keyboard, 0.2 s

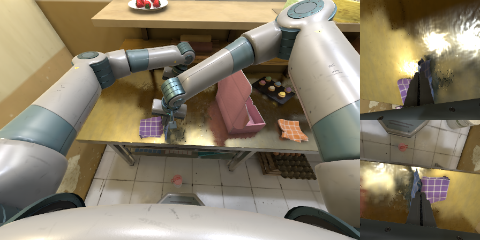R -73 529 360, -22 95 21, -97 -23 3, 2. L -63 533 543, -33 95 1, 95 33 -3, 2. Base. Head 3 54. Camera 671, 0 82 58, 100 0 0

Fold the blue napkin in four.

R> d11 f9 j1 x1 L> d10 f8 s1 j1 x1
